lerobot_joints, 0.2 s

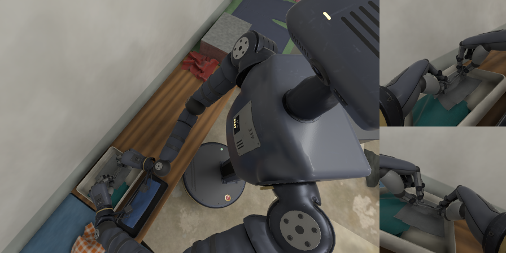R joints 25 2 -66 74 130 78 -70, 568 8 57, 62 -1 -79, 69 -47 55, 0, tips 14 38 125, 23 50 125, 7 51 126, -10 43 56, -22 42 51. L joints 62 24 -110 44 18 47 69, 609 70 57, 2 -62 -79, -49 68 -54, 0, tips 15 -38 125, 26 -47 125, 8 -50 126, -10 -43 56, -22 -42 51. Torso joints 797. Base. Camera 307 159 876, -8 -37 -92, -100 5 7
{"right_j1.pos": 24.8, "right_j2.pos": 2.0, "right_j3.pos": -66.4, "right_j4.pos": 74.5, "right_j5.pos": 130.1, "right_j6.pos": 78.1, "right_j7.pos": -69.7, "right_grip.pos": 0, "right_thumb_x.pos": 14.2, "right_thumb_y.pos": 38.2, "right_thumb_z.pos": 125.5, "right_index_x.pos": 22.8, "right_index_y.pos": 49.8, "right_index_z.pos": 125.5, "right_middle_x.pos": 7.2, "right_middle_y.pos": 51.0, "right_middle_z.pos": 125.9, "right_ring_x.pos": -9.6, "right_ring_y.pos": 42.8, "right_ring_z.pos": 55.8, "right_little_x.pos": -21.8, "right_little_y.pos": 42.1, "right_little_z.pos": 50.8, "left_j1.pos": 62.2, "left_j2.pos": 24.2, "left_j3.pos": -110.1, "left_j4.pos": 44.1, "left_j5.pos": 18.2, "left_j6.pos": 46.8, "left_j7.pos": 68.8, "left_grip.pos": 0, "left_thumb_x.pos": 15.1, "left_thumb_y.pos": -38.0, "left_thumb_z.pos": 125.4, "left_index_x.pos": 26.3, "left_index_y.pos": -47.2, "left_index_z.pos": 124.7, "left_middle_x.pos": 8.5, "left_middle_y.pos": -50.1, "left_middle_z.pos": 126.3, "left_ring_x.pos": -9.7, "left_ring_y.pos": -43.2, "left_ring_z.pos": 55.7, "left_little_x.pos": -22.0, "left_little_y.pos": -41.7, "left_little_z.pos": 51.0, "t1.pos": 797.1, "forward.pos": 0.0, "left.pos": 0.0, "turn_left.pos": 0.0}

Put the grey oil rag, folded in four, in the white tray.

{"right_j1.pos": 24.4, "right_j2.pos": 1.6, "right_j3.pos": -66.6, "right_j4.pos": 73.0, "right_j5.pos": 129.4, "right_j6.pos": 77.6, "right_j7.pos": -68.5, "right_grip.pos": 0, "right_thumb_x.pos": 17.1, "right_thumb_y.pos": 65.7, "right_thumb_z.pos": 114.2, "right_index_x.pos": 19.7, "right_index_y.pos": 36.6, "right_index_z.pos": 119.5, "right_middle_x.pos": 4.9, "right_middle_y.pos": 38.1, "right_middle_z.pos": 118.8, "right_ring_x.pos": -10.1, "right_ring_y.pos": 42.3, "right_ring_z.pos": 56.0, "right_little_x.pos": -21.2, "right_little_y.pos": 41.3, "right_little_z.pos": 51.5, "left_j1.pos": 61.1, "left_j2.pos": 23.5, "left_j3.pos": -109.8, "left_j4.pos": 42.4, "left_j5.pos": 18.1, "left_j6.pos": 47.7, "left_j7.pos": 68.2, "left_grip.pos": 0, "left_thumb_x.pos": 18.0, "left_thumb_y.pos": -63.6, "left_thumb_z.pos": 114.8, "left_index_x.pos": 20.6, "left_index_y.pos": -36.9, "left_index_z.pos": 120.9, "left_middle_x.pos": 4.5, "left_middle_y.pos": -38.1, "left_middle_z.pos": 119.6, "left_ring_x.pos": -9.8, "left_ring_y.pos": -42.7, "left_ring_z.pos": 55.7, "left_little_x.pos": -21.4, "left_little_y.pos": -41.0, "left_little_z.pos": 51.8, "t1.pos": 797.2, "forward.pos": 0.0, "left.pos": 0.0, "turn_left.pos": 0.0}
